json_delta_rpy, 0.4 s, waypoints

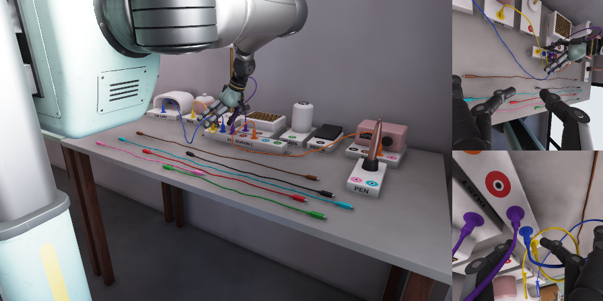R 630 57 849, 0 37 -93, -95 29 11, 41, tips 0 -30 145, 23 102 129, 0 28 146, -23 103 129. L 481 276 1023, 32 -46 -83, 0 -88 48, 40, tips 0 29 145, 23 -103 129, 0 -28 147, -23 -102 129. Base. Camera -255 -529 1180, 77 50 -39, 54 -84 -1

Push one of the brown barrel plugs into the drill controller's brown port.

{"right": {"position": {"x": 6.1, "y": -6.5, "z": 160.2}, "thumb": {"thumb_x": 0.0, "thumb_y": 0.5, "thumb_z": 0.0}, "index": {"index_x": 0.0, "index_y": 0.1, "index_z": -0.1}, "middle": {"middle_x": 0.0, "middle_y": 0.7, "middle_z": 0.2}, "ring": {"ring_x": 0.0, "ring_y": 0.3, "ring_z": -0.3}}, "left": {"position": {"x": -0.2, "y": 0.0, "z": 0.3}, "thumb": {"thumb_x": 0.0, "thumb_y": -0.3, "thumb_z": -0.1}, "index": {"index_x": 0.0, "index_y": 0.1, "index_z": 0.1}, "middle": {"middle_x": 0.0, "middle_y": 0.1, "middle_z": 0.0}, "ring": {"ring_x": 0.0, "ring_y": 0.0, "ring_z": -0.1}}, "base": {"forward": 0.1, "left": 0.0, "turn_left": 0.0}}
